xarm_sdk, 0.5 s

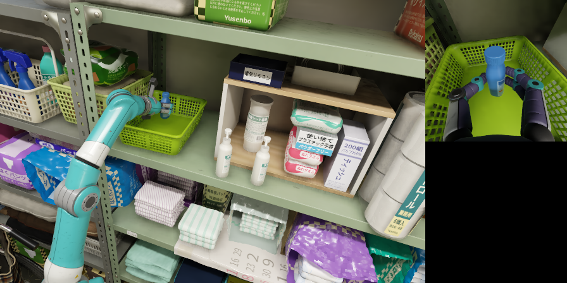R 362 -391 1487, 60 -73 -35, -77 -63 0, 23, tips 0 -19 121, 10 19 123, -10 18 123. Camera -474 -115 1890, 74 -43 -52, -45 -89 10
arm.set_servo_cartesian([361.6, -391.2, 1487.1, -179.4, -69.7, -51.3])
arm.set_gripper_position(182)
arm.move_thumb(0.0, -18.6, 121.5)
arm.move_index(9.7, 18.7, 122.9)
arm.move_middle(-9.7, 18.3, 122.6)

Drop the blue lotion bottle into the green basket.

arm.set_servo_cartesian([410.8, -390.8, 1444.5, -179.5, -64.8, -48.4])
arm.set_gripper_position(66)
arm.move_thumb(0.0, -5.3, 116.3)
arm.move_index(9.7, 6.3, 119.0)
arm.move_middle(-9.7, 5.9, 118.8)
